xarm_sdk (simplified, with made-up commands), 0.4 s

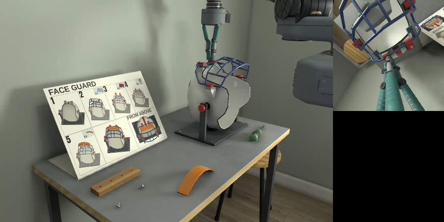R 641 -302 313, 0 1 -100, -14 99 1, 7. Camera -15 760 472, 62 -72 -31, -76 -65 0
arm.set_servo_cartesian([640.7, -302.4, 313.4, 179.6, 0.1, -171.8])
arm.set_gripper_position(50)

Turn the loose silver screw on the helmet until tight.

arm.set_servo_cartesian([641.3, -303.2, 313.4, 179.7, 0.1, -176.4])
arm.set_gripper_position(0)
